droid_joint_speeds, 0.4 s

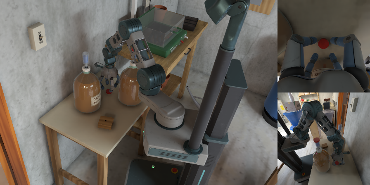R joints 41 3 40 109 0 30 106, 456 -367 50, 0 0 -100, -86 -50 0, 62, tips 0 -41 157, 40 0 157, 0 41 157, -40 0 157. Torso joints 553. Base. Camera 162 996 1149, 5 -77 -63, -99 -14 9

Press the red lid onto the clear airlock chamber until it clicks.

[-0.01, 0.00, 0.09, -0.03, 0.00, -0.05, 0.00, 0.61, 0.000, 0.000, 0.000, 0.000, 0.000, 0.000, 0.000, 0.000, 0.000, 0.000, 0.000, 0.000, 0.000, 0.000, 0.000, 0.000]
